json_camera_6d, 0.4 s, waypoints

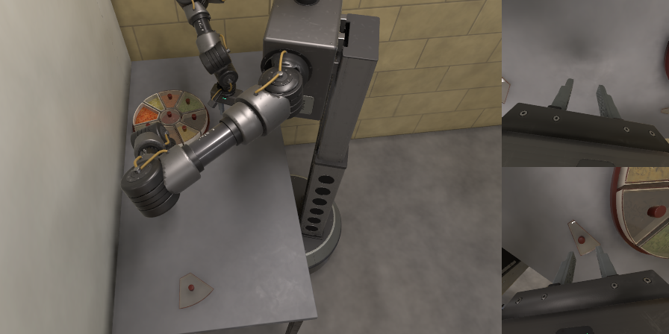R -86 -206 1512, 0 54 84, -94 -29 19, 38. L -244 74 1301, -1 54 84, 23 -82 53, 44. Base. Camera 1257, 0 -54 -84
{"right": {"position": [-0.086, -0.206, 1.512], "rotation": [-0.340, 0.792, -0.507, -0.940, -0.285, 0.185], "gripper": 0.038}, "left": {"position": [-0.244, 0.074, 1.301], "rotation": [-0.974, -0.194, 0.118, 0.227, -0.820, 0.526], "gripper": 0.044}, "base": [0.000, 0.000, 0.000]}

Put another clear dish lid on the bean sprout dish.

{"right": {"position": [-0.080, -0.183, 1.539], "rotation": [-0.331, 0.796, -0.506, -0.944, -0.273, 0.187], "gripper": 0.038}, "left": {"position": [-0.211, 0.211, 1.213], "rotation": [-0.974, -0.192, 0.122, 0.227, -0.817, 0.530], "gripper": 0.044}, "base": [0.000, 0.000, 0.000]}
